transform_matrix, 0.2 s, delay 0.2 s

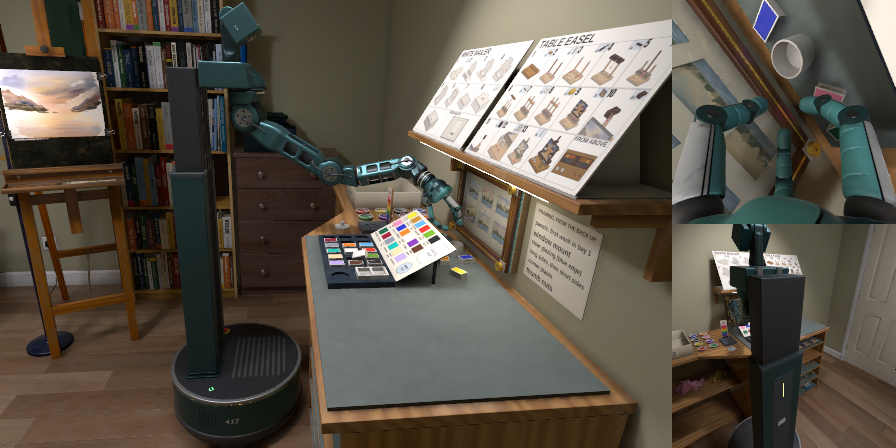R 755 -259 923, 51 -24 -82, -23 88 -41, 42, tips 0 -29 152, 25 15 152, -25 15 152. Base. Camera 195 -1528 1361, 12 94 -32, 99 -12 3
matrix: -0.826 -0.230 0.515 0.755 -0.398 0.884 -0.244 -0.259 -0.399 -0.406 -0.822 0.923; gripper: 0.042; thumb: 0.000 -0.029 0.152; index: 0.025 0.015 0.152; middle: -0.025 0.015 0.152
base: 0.000 0.000 0.000

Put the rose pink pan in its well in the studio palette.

matrix: -0.775 -0.484 0.406 0.753 -0.603 0.760 -0.244 -0.250 -0.190 -0.434 -0.881 0.907; thumb: 0.000 -0.029 0.153; index: 0.025 0.015 0.153
